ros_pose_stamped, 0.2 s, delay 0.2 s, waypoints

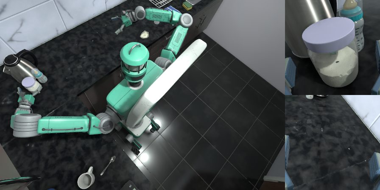R 483 -253 252, 51 75 -43, 83 -55 2, 116. L 619 445 70, 75 -64 -18, -65 -76 0, 116. Base. Camera -222 361 1113, 20 -36 -91, -75 -65 10
right_pose: {position: {x: 0.4831, y: -0.2528, z: 0.2521}, orientation: {x: -0.743, y: -0.404, z: -0.474, w: 0.244}}
right_gripper: {position: 0.1160}
left_pose: {position: {x: 0.6193, y: 0.4455, z: 0.0701}, orientation: {x: 0.721, y: -0.266, z: 0.600, w: 0.222}}
left_gripper: {position: 0.1160}
base: {forward: 0.0000, left: 0.0000, turn_left: 0.000}

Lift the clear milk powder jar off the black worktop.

right_pose: {position: {x: 0.4824, y: -0.2527, z: 0.2524}, orientation: {x: -0.743, y: -0.404, z: -0.474, w: 0.244}}
left_pose: {position: {x: 0.6415, y: 0.4265, z: 0.0600}, orientation: {x: 0.722, y: -0.265, z: 0.601, w: 0.220}}
left_gripper: {position: 0.0994}
base: {forward: 0.0006, left: 0.0000, turn_left: -0.001}
